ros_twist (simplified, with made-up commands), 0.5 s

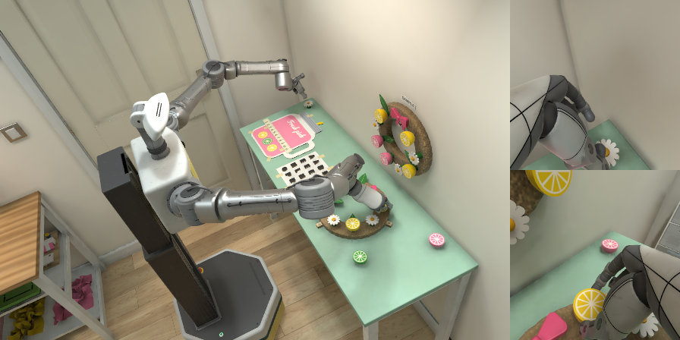R 728 -313 64, 42 16 -89, 34 -94 -1, 28, tips 14 20 134, 18 79 136, 7 48 68, -11 47 60. L 814 481 91, 46 -11 -88, -24 -97 0, 21, tips 15 -24 122, 17 -77 123, 7 -47 80, -11 -43 71. Base. Camera 155 -1113 1301, 13 71 -70, 90 -37 -21

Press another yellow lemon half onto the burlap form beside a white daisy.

right_twist: {linear: {x: 0.001, y: -0.001, z: 0.004}, angular: {x: 0.00, y: 0.00, z: 0.00}}
right_gripper: {position: 0.013}
right_thumb: {thumb_x: -0.002, thumb_y: -0.001, thumb_z: 0.000}
right_index: {index_x: -0.001, index_y: 0.000, index_z: -0.002}
right_middle: {middle_x: 0.000, middle_y: 0.000, middle_z: 0.000}
right_ring: {ring_x: 0.000, ring_y: 0.000, ring_z: 0.000}
left_twist: {linear: {x: 0.000, y: 0.001, z: -0.001}, angular: {x: 0.00, y: 0.00, z: 0.00}}
left_gripper: {position: 0.021}
left_thumb: {thumb_x: 0.000, thumb_y: 0.000, thumb_z: 0.000}
left_index: {index_x: 0.000, index_y: 0.000, index_z: 0.000}
left_middle: {middle_x: 0.000, middle_y: 0.000, middle_z: 0.000}
left_ring: {ring_x: 0.000, ring_y: 0.000, ring_z: 0.000}
cmd_vel: {linear: {x: 0.000, y: 0.000}, angular: {z: 0.000}}
